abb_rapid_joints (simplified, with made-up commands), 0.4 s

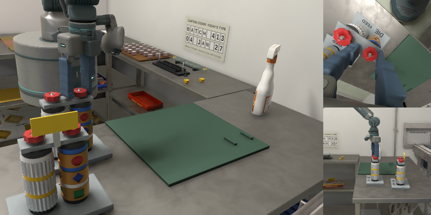R joints 34 40 92 0 48 -31, 530 -335 191, 0 0 -100, 4 100 0, 45. Torso joints 249. Camera 1083 -844 477, -48 78 -41, 83 55 7
MoveAbsJ [33.8,40.0,91.6,-0.1,48.0,-31.3], v10, fine, tool0;
g_MoveTo 44.6;
Set_torso [249.4];

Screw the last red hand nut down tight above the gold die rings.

MoveAbsJ [34.1,40.1,91.5,-0.1,48.0,-35.8], v10, fine, tool0;
g_MoveTo 22.6;
